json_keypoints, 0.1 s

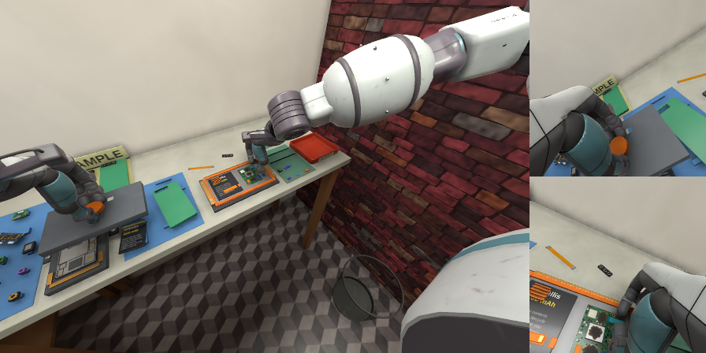R 660 -260 18, 0 12 -99, 99 -16 -2, 3, tips 24 41 133, 26 76 136, 9 54 92. L 629 143 118, 2 -3 -100, -100 0 -2, 28, tips 21 -35 154, 34 -83 155, 9 -83 154. Base. Camera 248 -43 428, 60 -38 -70, -53 -85 0
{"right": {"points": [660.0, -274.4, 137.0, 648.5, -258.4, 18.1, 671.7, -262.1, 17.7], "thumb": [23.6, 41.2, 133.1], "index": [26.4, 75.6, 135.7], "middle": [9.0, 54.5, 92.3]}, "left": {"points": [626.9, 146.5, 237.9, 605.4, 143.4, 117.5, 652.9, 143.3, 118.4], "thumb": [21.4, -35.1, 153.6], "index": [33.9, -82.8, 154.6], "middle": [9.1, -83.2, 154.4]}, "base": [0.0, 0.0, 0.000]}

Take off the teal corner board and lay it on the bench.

{"right": {"points": [659.7, -274.6, 133.0, 648.5, -258.4, 14.1, 671.7, -262.0, 13.7], "thumb": [23.7, 41.2, 133.1], "index": [26.2, 76.3, 135.7], "middle": [9.0, 54.5, 91.9]}, "left": {"points": [626.8, 146.6, 238.3, 613.2, 143.3, 118.0, 645.1, 143.2, 118.6], "thumb": [21.9, -44.1, 151.6], "index": [32.7, -76.7, 153.5], "middle": [9.1, -79.0, 153.2]}, "base": [0.1, 0.0, 0.000]}
